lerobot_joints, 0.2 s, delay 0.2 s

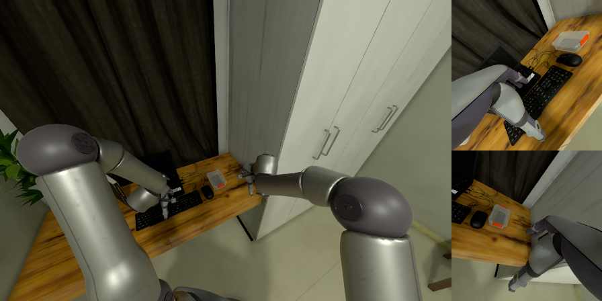R joints -36 51 99 -78 16 71, 548 153 222, 0 0 -100, 83 56 0, 106, tips 16 -12 136, 28 115 137, 6 116 138, -18 116 134. L joints 33 12 138 35 -24 -43, 315 474 151, 0 1 -100, -83 -56 -1, 106, tips 17 12 136, 28 -115 137, 5 -116 138, -18 -116 134. Camera 48 37 803, 72 34 -61, 43 -90 0
{"right_j1.pos": -36.4, "right_j2.pos": 51.0, "right_j3.pos": 99.4, "right_j4.pos": -77.9, "right_j5.pos": 15.5, "right_j6.pos": 70.7, "right_grip.pos": 100, "right_thumb_x.pos": 16.4, "right_thumb_y.pos": -12.1, "right_thumb_z.pos": 135.7, "right_index_x.pos": 28.4, "right_index_y.pos": 114.7, "right_index_z.pos": 137.3, "right_middle_x.pos": 5.5, "right_middle_y.pos": 115.8, "right_middle_z.pos": 137.9, "right_ring_x.pos": -17.6, "right_ring_y.pos": 115.8, "right_ring_z.pos": 133.9, "left_j1.pos": 32.5, "left_j2.pos": 12.5, "left_j3.pos": 137.9, "left_j4.pos": 34.9, "left_j5.pos": -24.1, "left_j6.pos": -43.1, "left_grip.pos": 100, "left_thumb_x.pos": 16.5, "left_thumb_y.pos": 12.1, "left_thumb_z.pos": 135.7, "left_index_x.pos": 28.4, "left_index_y.pos": -114.9, "left_index_z.pos": 137.3, "left_middle_x.pos": 5.5, "left_middle_y.pos": -115.6, "left_middle_z.pos": 137.8, "left_ring_x.pos": -17.6, "left_ring_y.pos": -116.0, "left_ring_z.pos": 133.8}

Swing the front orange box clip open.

{"right_j1.pos": -34.4, "right_j2.pos": 46.9, "right_j3.pos": 106.2, "right_j4.pos": -89.0, "right_j5.pos": 14.2, "right_j6.pos": 80.5, "right_grip.pos": 100, "right_thumb_x.pos": 16.4, "right_thumb_y.pos": -12.1, "right_thumb_z.pos": 135.7, "right_index_x.pos": 28.4, "right_index_y.pos": 114.7, "right_index_z.pos": 137.3, "right_middle_x.pos": 5.5, "right_middle_y.pos": 115.7, "right_middle_z.pos": 137.9, "right_ring_x.pos": -17.6, "right_ring_y.pos": 115.8, "right_ring_z.pos": 133.9, "left_j1.pos": 22.7, "left_j2.pos": 20.4, "left_j3.pos": 128.0, "left_j4.pos": 51.8, "left_j5.pos": -29.2, "left_j6.pos": -53.8, "left_grip.pos": 100, "left_thumb_x.pos": 16.5, "left_thumb_y.pos": 12.1, "left_thumb_z.pos": 135.8, "left_index_x.pos": 28.4, "left_index_y.pos": -114.9, "left_index_z.pos": 137.3, "left_middle_x.pos": 5.5, "left_middle_y.pos": -115.6, "left_middle_z.pos": 137.8, "left_ring_x.pos": -17.6, "left_ring_y.pos": -116.0, "left_ring_z.pos": 133.8}
